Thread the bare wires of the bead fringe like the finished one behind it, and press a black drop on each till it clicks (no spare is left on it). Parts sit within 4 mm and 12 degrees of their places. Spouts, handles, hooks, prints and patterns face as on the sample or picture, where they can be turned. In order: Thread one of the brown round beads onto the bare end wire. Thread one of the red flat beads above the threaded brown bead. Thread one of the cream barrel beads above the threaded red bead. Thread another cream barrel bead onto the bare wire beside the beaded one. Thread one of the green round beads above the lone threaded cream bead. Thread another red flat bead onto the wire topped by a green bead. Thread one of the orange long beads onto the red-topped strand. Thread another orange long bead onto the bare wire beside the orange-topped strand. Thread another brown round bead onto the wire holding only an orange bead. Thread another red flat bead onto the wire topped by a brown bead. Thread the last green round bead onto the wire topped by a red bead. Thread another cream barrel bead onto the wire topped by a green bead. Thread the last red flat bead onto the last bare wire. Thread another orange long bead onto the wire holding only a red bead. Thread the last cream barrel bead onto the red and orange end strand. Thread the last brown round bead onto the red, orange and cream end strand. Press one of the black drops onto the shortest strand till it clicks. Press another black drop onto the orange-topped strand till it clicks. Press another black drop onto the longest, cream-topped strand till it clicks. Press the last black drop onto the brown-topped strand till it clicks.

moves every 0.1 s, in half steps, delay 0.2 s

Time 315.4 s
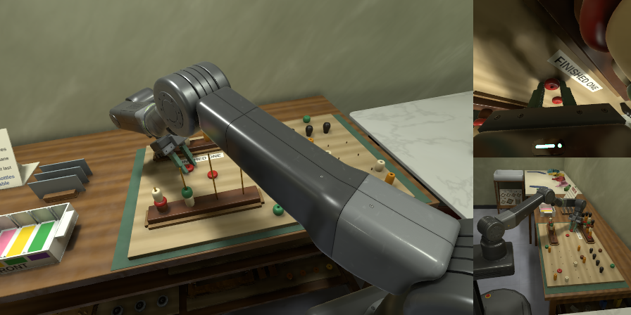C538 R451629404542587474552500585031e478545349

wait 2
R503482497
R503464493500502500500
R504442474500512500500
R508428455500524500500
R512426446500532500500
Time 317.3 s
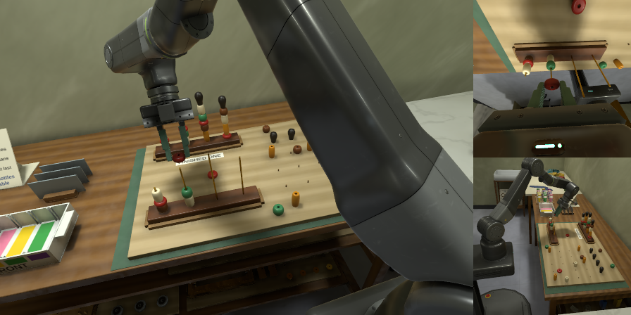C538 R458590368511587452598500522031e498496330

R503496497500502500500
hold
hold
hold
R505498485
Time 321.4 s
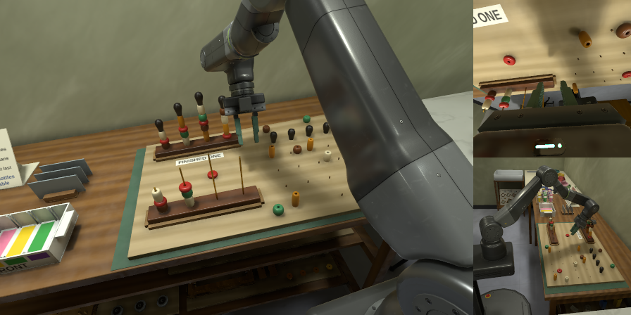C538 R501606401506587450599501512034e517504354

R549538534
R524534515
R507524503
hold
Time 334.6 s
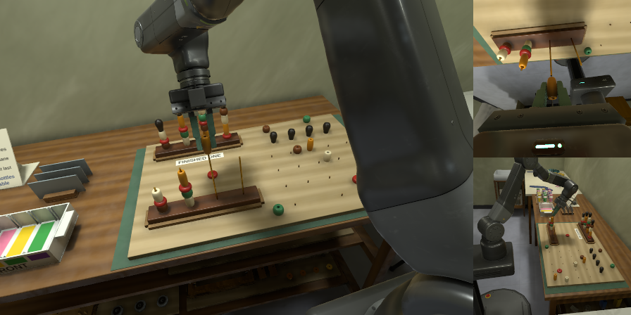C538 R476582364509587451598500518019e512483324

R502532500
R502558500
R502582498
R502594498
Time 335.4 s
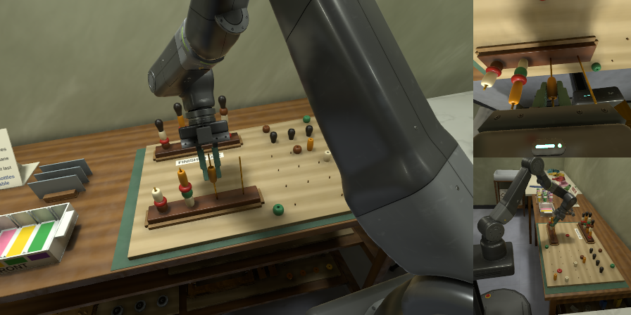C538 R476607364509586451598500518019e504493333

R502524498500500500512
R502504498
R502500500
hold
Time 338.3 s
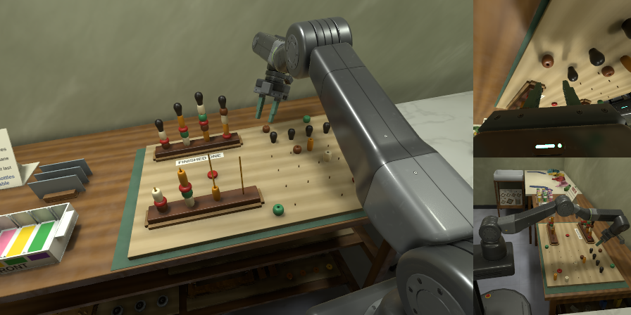C538 R514616448468587462577500436042e535541379

R500508498
hold
hold
R500498498
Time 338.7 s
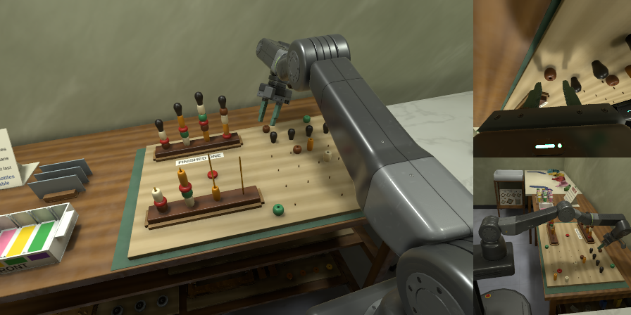C538 R515621450467587463575500433042e536546381

R498504498
R496518499
R496528499
R500528498
R502522498
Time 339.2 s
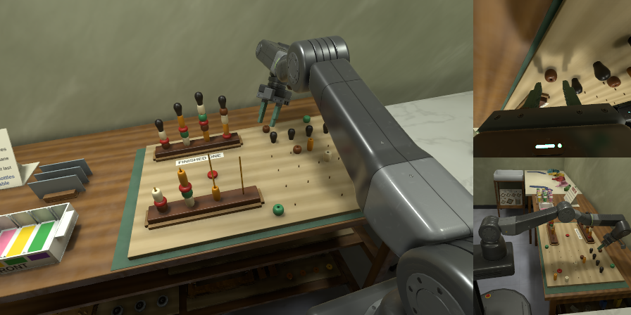C538 R515623451467587463575500434042e535548381

R502514498
R500506498500500500482
hold
hold
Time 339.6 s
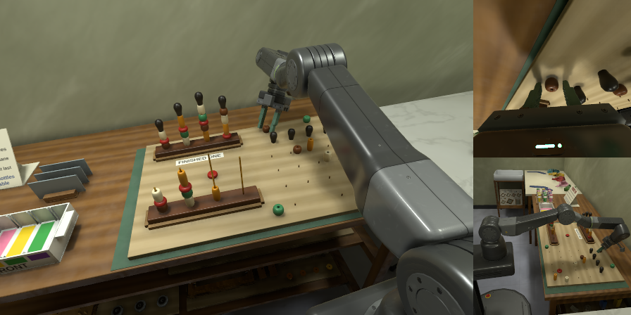C538 R514628451467587463575500434042e535551382

hold
hold
hold
hold
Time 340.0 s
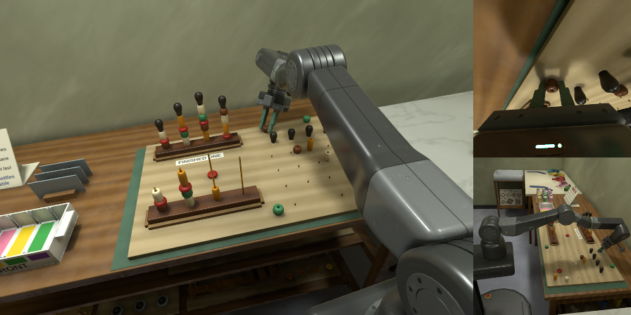C538 R514628451467587463575500434027e535552382

R500498498500500500496
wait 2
R501484496
R498468492
R490450474500494500500
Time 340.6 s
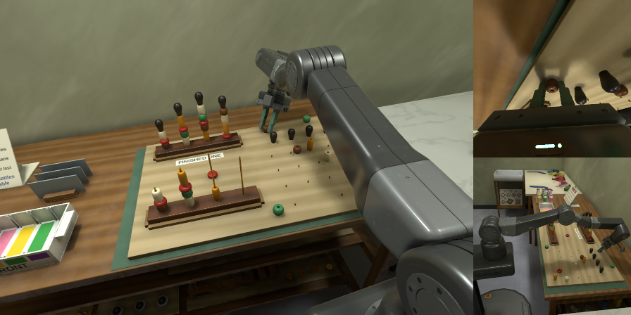C538 R514628451467587463575500434027e535552382

R479440453500486500500
R469438433500478500500
R464446420500474500500
R460454415500474500500
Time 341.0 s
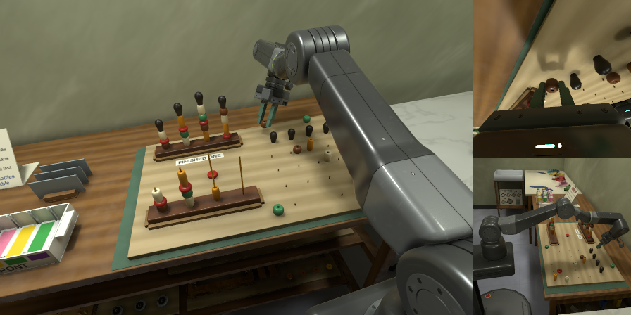C538 R512619446469587462578500437027e534539379

R460458413500472500500
R460458413500472500500
R460458413498472500500
R460460413498472500500
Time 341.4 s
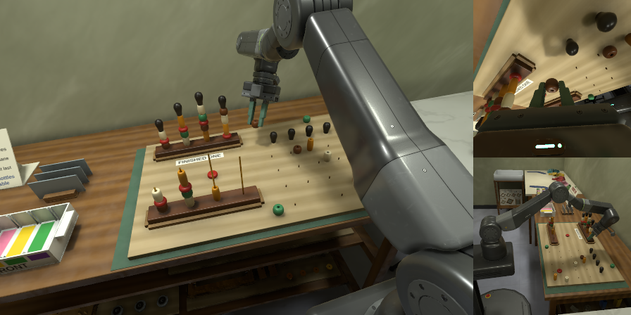C538 R503609428477587457589501454027e527520368

R460460413500472498500
R462460412500472498500
R462460412500474500500
R460460413500474500500
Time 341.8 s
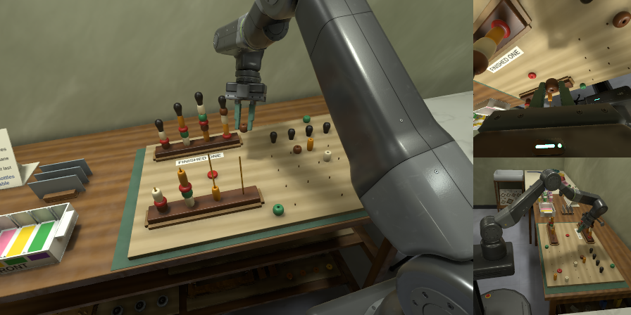C538 R494600409487587452597500474027e520506356

R460460413498472500500
R460460415498472500500
R463462416500474500500
R466464420500476500500
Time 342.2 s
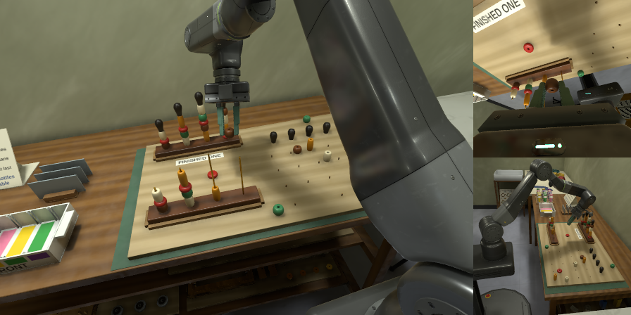C538 R485592390497587451600500494027e515495343

R470466429500478500500
R476476450498484500500
R487486468498490500500
R495492487
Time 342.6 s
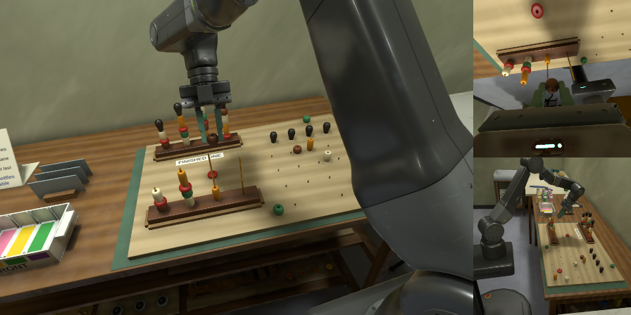C538 R477584373507587451599500513027e512487330

hold
hold
hold
hold
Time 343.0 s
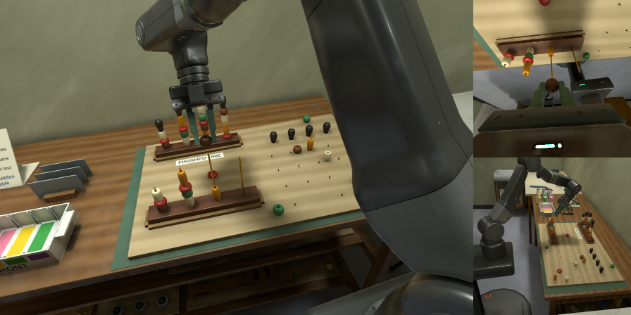C538 R475582369509587451598500518027e511486327

R505500485
R508502472
R508504472
R506506482
R504508491500498500500
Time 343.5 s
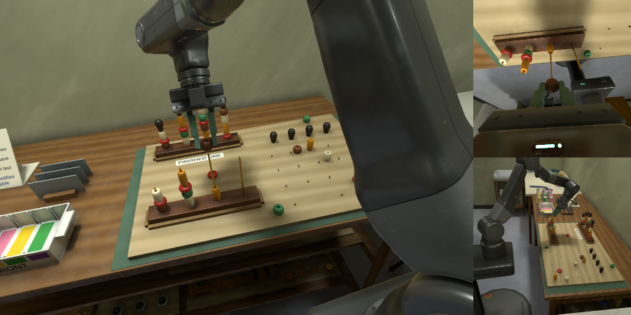C538 R476583366509587451598500517027e512485326

R501510496
R502518498
R502532500
R502558500
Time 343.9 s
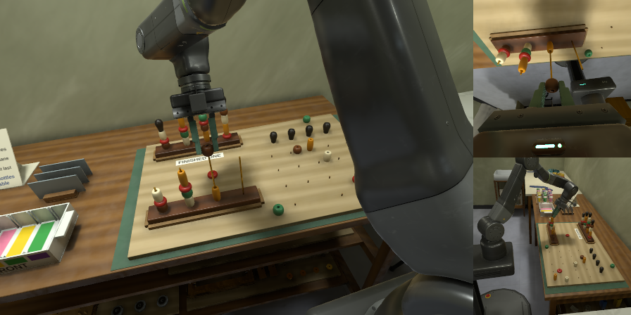C538 R476585364509587451598500518027e511484325

R502582500
R502594498
R502588498
R502558498
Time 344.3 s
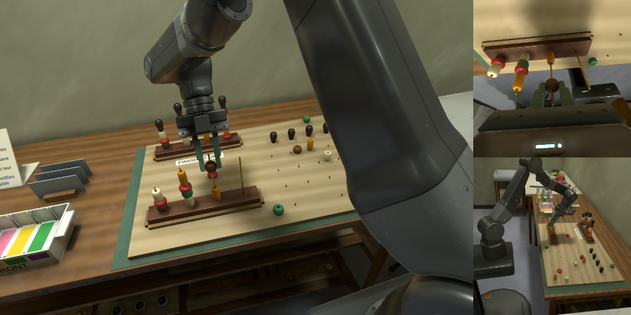C538 R476600364509586451598500518027e507489329

R504524499502500502512
R504506499
R502500500500500500500
hold
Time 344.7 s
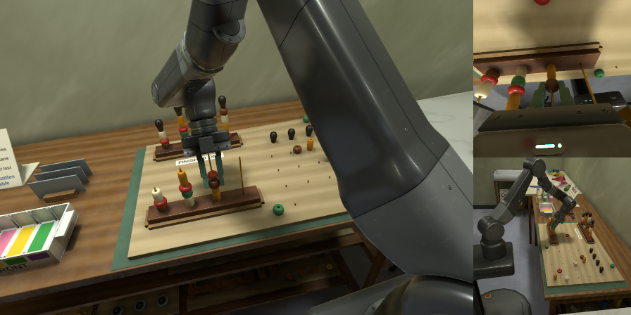C538 R476611364509587451598500518027e503495334

hold
hold
R502490502500500500507
R500478510
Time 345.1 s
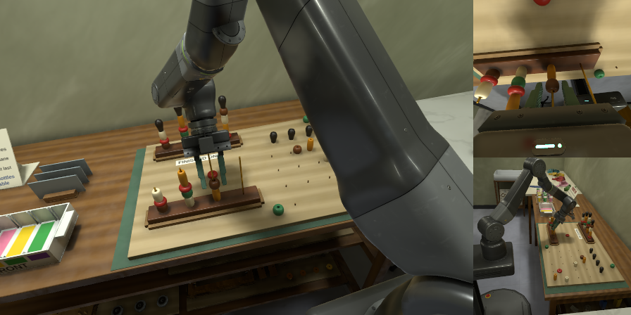C538 R476611364509587451598500518039e503495334

R499472523500496500500
R496474536500486500500
R493486543500474500500
R494498546500468500500
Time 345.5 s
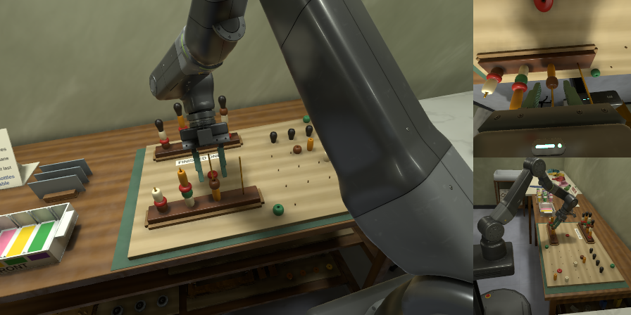C538 R475606368511587451598500521046e504495334

R494508544500464500500
R495514542500464500500
R495518542500464500500
R495520542500464502500
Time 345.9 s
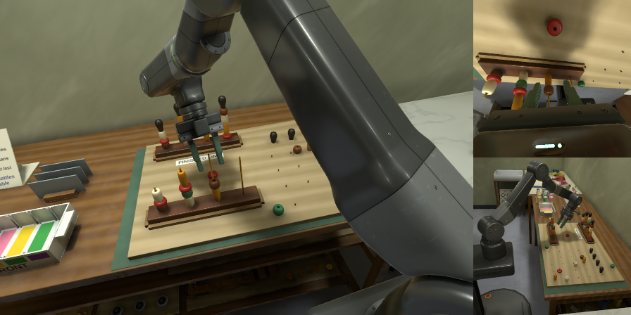C538 R474607378522587455590500544046e500501338

R495524540500462500500
R497528540502462500500
R496536538502466500500
R497542533500470502500
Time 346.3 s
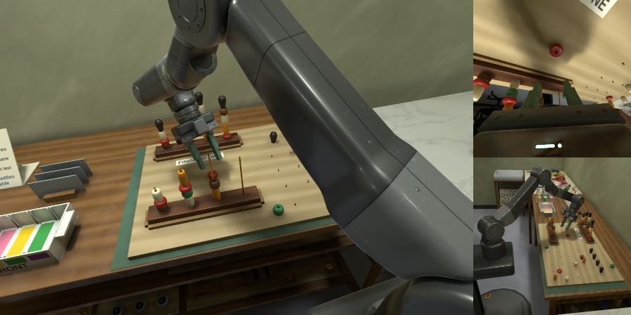C538 R472612388534586463574500568046e494510342

R497544525500478502500
R501536512502490500500
R502524502502496500500
hold
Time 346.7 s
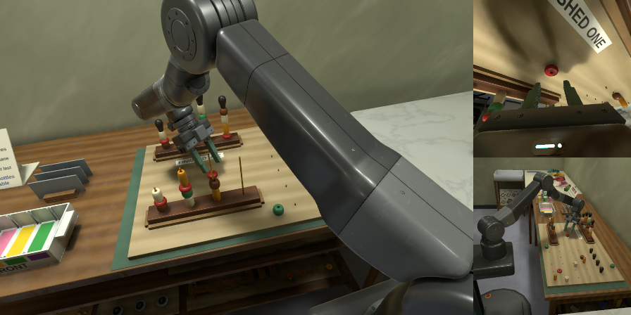C538 R471621394540587470559500581046e489519345

hold
hold
R500506500
R498520498
R500526498
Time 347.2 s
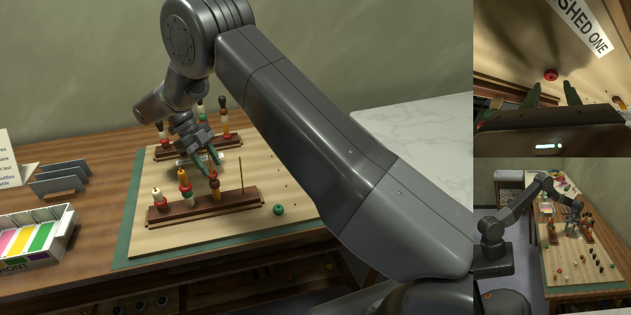C538 R471623394540587471558500581046e488520346

R502520498
R502510500500500500482
hold
hold
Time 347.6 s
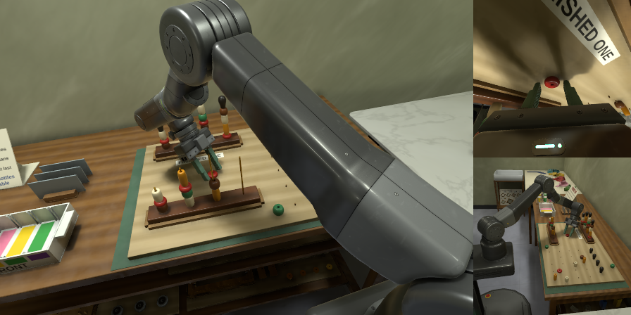C538 R471628394540587471558500581046e487523347

hold
hold
R502498500500500500496
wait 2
R502486498
R503468495500502502500
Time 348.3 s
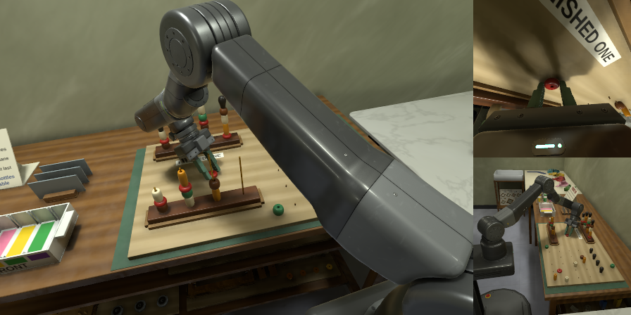C538 R471629394541587471558500581031e487524347

R505442487500510502500
R507424476500520500500
R509420467500528500500
R510428461498534500500
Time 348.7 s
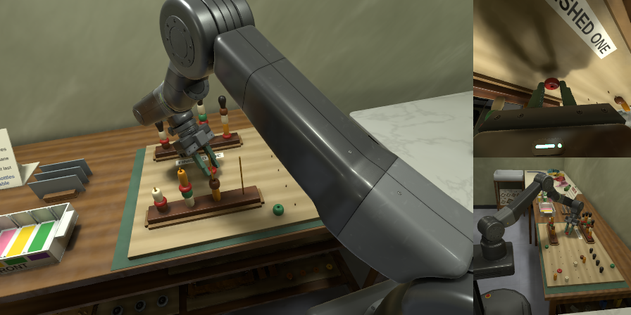C538 R471622393539587470561500579031e489519345

R510434461498536500500
R510438461500536498500
R509438459500534500500
R509440459498534500500
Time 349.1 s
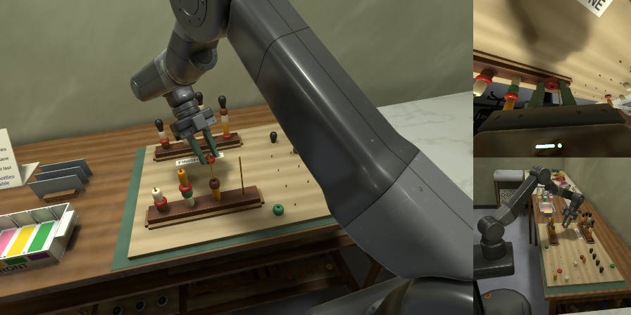C538 R472606386531587461578500563031e495506341

R510440461498536500500
R508444461500534500500
R508446461500532500500
R507452466500528500500
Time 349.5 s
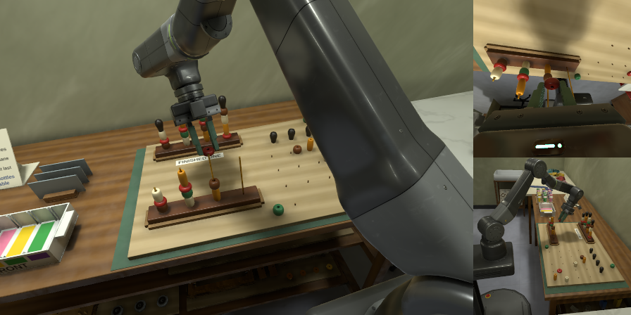C538 R474593377520587454592500540031e503495335

R507466476500520500500
R505480487498512500500
R503490493498506500500
hold
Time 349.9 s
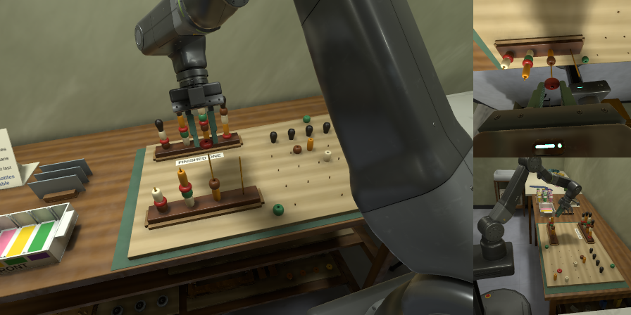C538 R475584370510587452598500520031e510487328

hold
hold
hold
R505500485
R508500472
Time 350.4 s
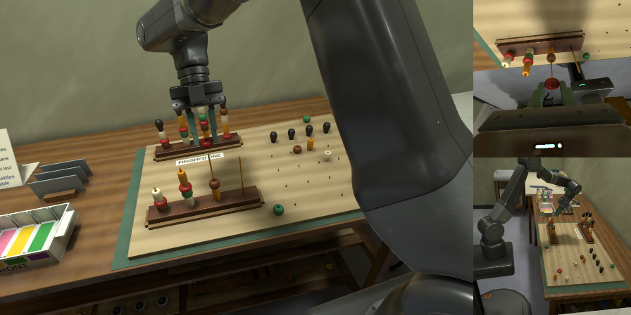C538 R475583369509587451598500517031e511486328

R508502472
R506506480
R504510491
R503512495
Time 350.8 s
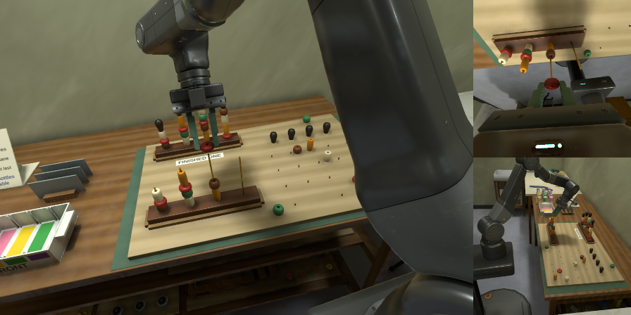C538 R476583365509587451598500518031e512484325

R502520498
R502528498
R502544500
R502560500
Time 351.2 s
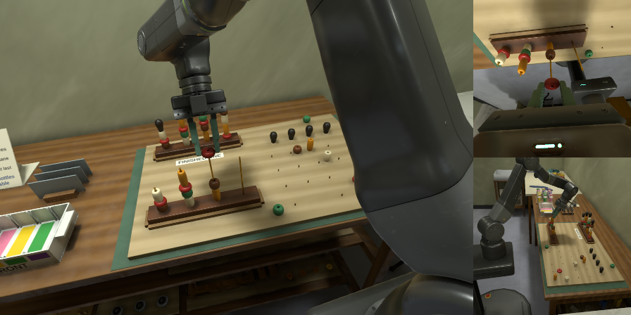C538 R476586364509587451598500517031e511485326

R502568500
R502564498
R502542498
R502518500502500500512
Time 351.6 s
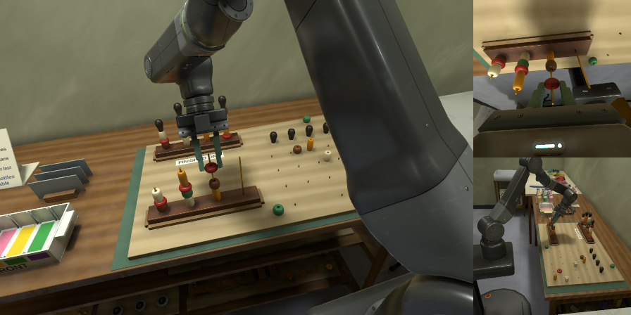C538 R476599364509586451598500518031e507490330

R504504499
hold
hold
hold
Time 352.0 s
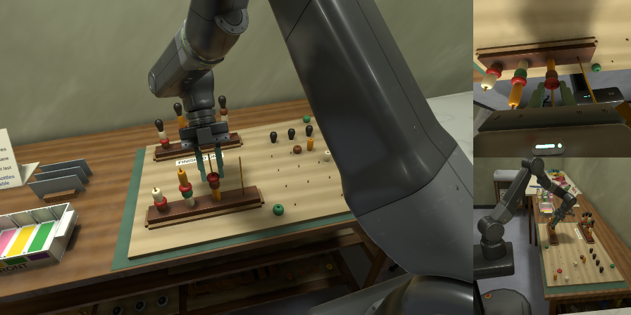C538 R476605364509587451598499518031e505492332

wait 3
R500494502
R499482506498498502500
R503472497500498502500
R511464477502498502500
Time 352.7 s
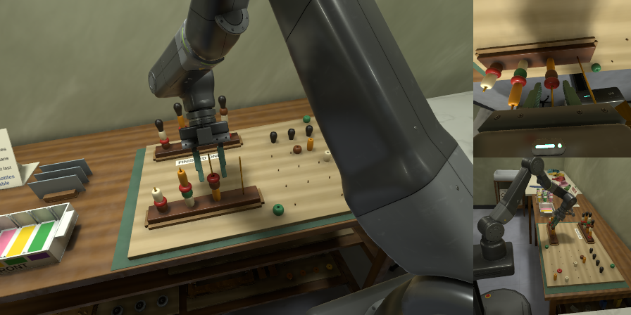C538 R476604364509587451598499518043e505492332

R525464455502496502500
R540474442504494501500
R562492447
R583508461
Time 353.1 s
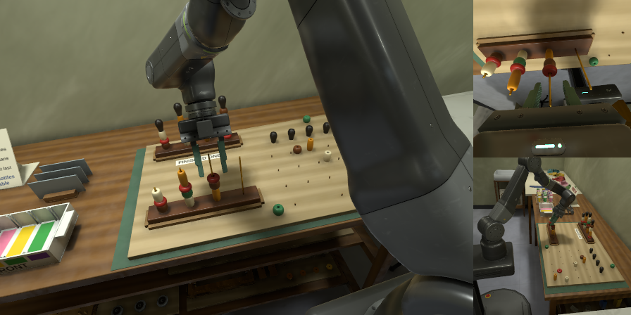C538 R478598360509587452598501520043e509486326

R596524479500502500500
R600534488500504500500
R596542499
R588550507498504498500
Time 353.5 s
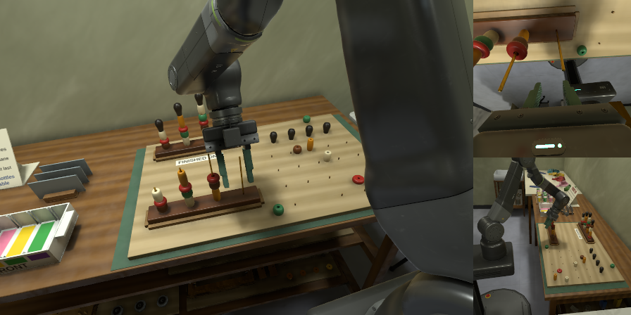C538 R494599351509588454598501521043e517480321

R565560514
R537566520498500498500
R516560517498500498500
R504544509
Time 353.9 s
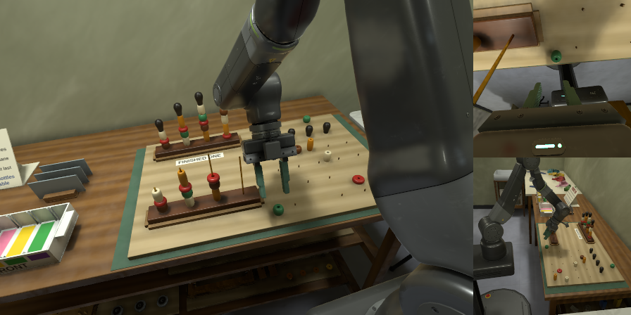C538 R513610352508587452598501518043e521483330

R500524502500500500500
R502508498
hold
hold
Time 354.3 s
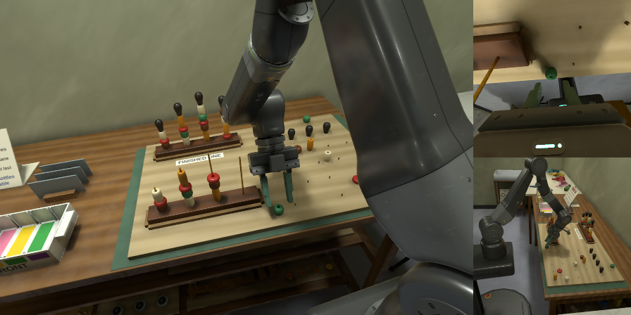C538 R515621355509586451598501518043e518489338

hold
R500506500
R500518498
R500528498
R502530498
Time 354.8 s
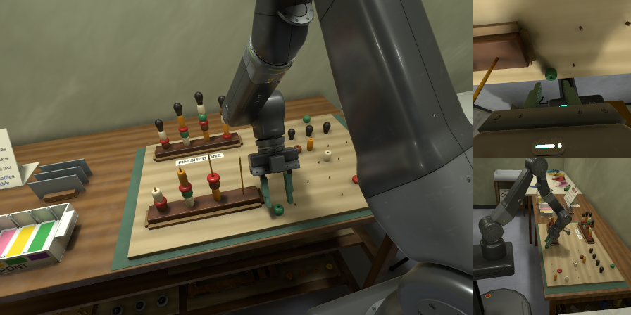C538 R515621355509587451598501518043e518490338

R502524500
R502514498
R502506498500500500481
hold
